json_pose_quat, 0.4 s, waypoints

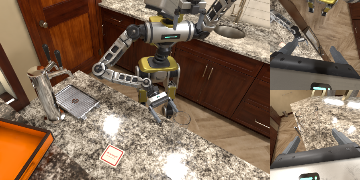R 521 -105 94, 88 37 -31, 39 -92 1, 110. L 289 -1 466, 0 0 -100, 0 100 0, 110. Camera 1110 -411 881, -70 15 -69, 17 98 4
{"right": {"position": [0.521, -0.105, 0.094], "rotation": [0.116, -0.791, -0.164, -0.577], "gripper": 0.110}, "left": {"position": [0.289, -0.001, 0.466], "rotation": [0.000, 0.001, 1.000, -0.001], "gripper": 0.110}}

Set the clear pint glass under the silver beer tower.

{"right": {"position": [0.520, -0.094, 0.094], "rotation": [0.124, -0.789, -0.173, -0.576]}}
